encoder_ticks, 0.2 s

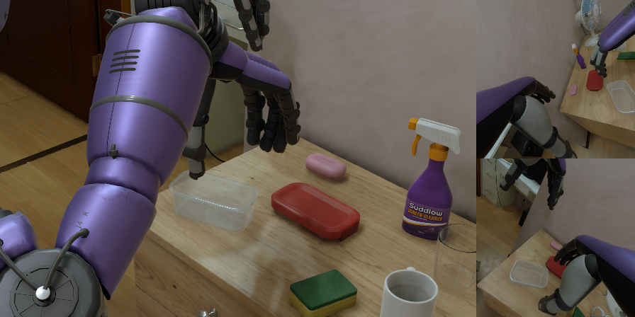R joints 63 41 -48 131 65 -89 27, 591 -149 175, 0 -3 -100, 67 74 -2, 126, tips 26 7 218, 37 158 220, 7 159 219, -22 161 213, -48 163 188. L joints 85 34 -62 141 63 -117 91, 539 163 253, 0 0 -100, -100 0 0, 168, tips 26 19 216, 37 -182 218, 7 -183 219, -22 -184 213, -49 -181 180. Torso joints 405. Camera 598 -1333 860, 1 86 -51, 100 1 3
2764,2514,1498,3544,2783,1041,2357,126,26,7,218,37,158,220,7,159,219,-22,161,213,-48,163,188,3017,2438,1343,3658,2765,721,3084,168,26,19,216,37,-182,218,7,-183,219,-22,-184,213,-49,-181,180,405

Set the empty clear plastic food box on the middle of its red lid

2733,2493,1477,3533,2797,1095,2268,129,26,4,218,37,160,220,7,160,219,-22,161,213,-47,161,189,3016,2438,1344,3658,2765,721,3084,168,26,19,216,37,-182,218,7,-183,219,-22,-184,213,-49,-181,180,405
